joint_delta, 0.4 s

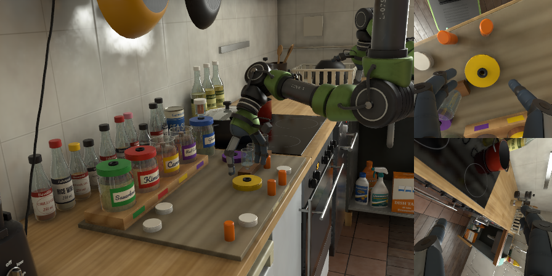R joints 37 -21 141 0 -111 -1, 352 -423 229, 61 -44 -65, 53 -38 76, 126, tips 0 -75 146, 12 74 147, -12 74 147. L joints -16 -7 107 -40 -98 -96, 421 199 72, 0 0 -100, 26 97 0, 92, tips 0 55 146, 12 -54 147, -12 -54 147. Torso joints 816. Base. Camera -113 1100 460, 57 -77 -28, -81 -58 -6

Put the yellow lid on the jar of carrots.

Ri500500500m500500500 L502501436504550539501t500500500i500500500m500500500 B500500500
